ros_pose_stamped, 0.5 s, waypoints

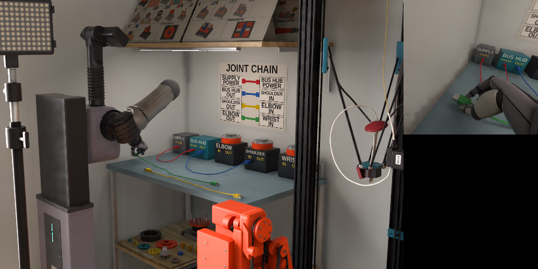R 376 203 903, 5 62 -79, 100 -9 0, 4, tips 13 27 105, 13 52 105, 5 37 56, -8 34 50. Base. Camera -1001 -1725 1401, 67 72 -17, 73 -68 0
pose: {position: {x: 0.3764, y: 0.2034, z: 0.9032}, orientation: {x: -0.696, y: -0.639, z: -0.241, w: 0.222}}
gripper: {position: 0.0045}
thumb: {thumb_x: 0.0129, thumb_y: 0.0273, thumb_z: 0.1046}
index: {index_x: 0.0132, index_y: 0.0516, index_z: 0.1053}
middle: {middle_x: 0.0051, middle_y: 0.0371, middle_z: 0.0556}
ring: {ring_x: -0.0080, ring_y: 0.0337, ring_z: 0.0504}
base: {forward: 0.0000, left: 0.0000, turn_left: 0.000}

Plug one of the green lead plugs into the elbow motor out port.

pose: {position: {x: 0.4370, y: 0.0780, z: 0.9332}, orientation: {x: -0.841, y: -0.434, z: -0.287, w: 0.148}}
gripper: {position: 0.0000}
thumb: {thumb_x: 0.0150, thumb_y: 0.0395, thumb_z: 0.1005}
index: {index_x: 0.0152, index_y: 0.0396, index_z: 0.1013}
middle: {middle_x: 0.0051, middle_y: 0.0380, middle_z: 0.0530}
ring: {ring_x: -0.0080, ring_y: 0.0347, ring_z: 0.0482}
base: {forward: -0.0002, left: 0.0001, turn_left: 0.000}
